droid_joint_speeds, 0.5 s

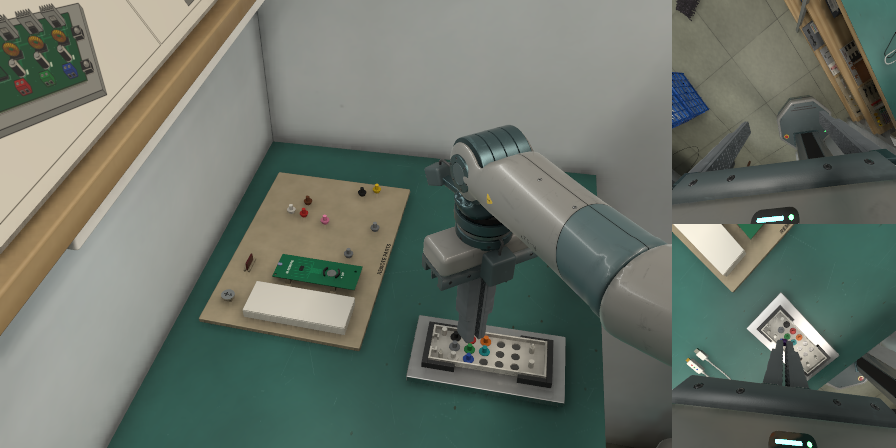R joints 85 -13 103 130 104 82 -2, 367 -481 75, 0 -1 -100, -90 44 0, 5. L joints 107 40 -82 132 113 -95 94, 414 157 324, 0 0 -100, 0 -100 0, 128. Torso joints 717. Base. Camera 921 -188 785, -55 -52 -65, -65 76 -5

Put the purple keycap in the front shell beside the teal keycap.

[-0.06, -0.08, 0.05, 0.02, 0.10, -0.01, -0.04, 1.00, 0.00, 0.00, 0.00, 0.00, 0.00, 0.00, 0.00, 0.00, 0.000, 0.000, 0.000, 0.000]
